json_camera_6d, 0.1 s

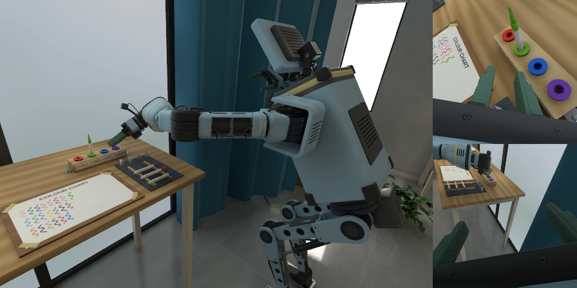R 212 -320 1208, -93 30 -23, -38 -69 62, 110. L -414 -2 922, -73 65 -21, -20 8 98, 28. Base. Camera 472, 6 -92 -40
{"right": {"position": [0.212, -0.320, 1.208], "rotation": [-0.033, -0.660, -0.751, -0.377, -0.687, 0.621], "gripper": 0.110}, "left": {"position": [-0.414, -0.002, 0.922], "rotation": [-0.650, -0.757, -0.068, -0.201, 0.085, 0.976], "gripper": 0.028}, "base": [0.000, 0.000, 0.000]}

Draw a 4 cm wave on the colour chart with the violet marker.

{"right": {"position": [0.212, -0.320, 1.208], "rotation": [-0.033, -0.659, -0.751, -0.377, -0.688, 0.620], "gripper": 0.110}, "left": {"position": [-0.391, 0.002, 0.917], "rotation": [-0.735, -0.643, 0.215, 0.042, 0.273, 0.961], "gripper": 0.028}, "base": [0.000, 0.000, 0.000]}
